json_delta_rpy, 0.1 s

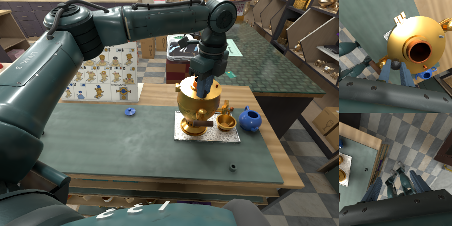R 335 -288 311, -1 0 -100, -57 -82 0, 72. L 515 91 251, 2 1 -100, 91 -42 1, 24. Base. Head 23 44. Camera 104 32 543, 66 28 -69, 39 -92 0

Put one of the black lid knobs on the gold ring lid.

{"left": {"rotation": {"roll": 0.2, "pitch": 0.1, "yaw": -12.2}, "grip": 0.19}}
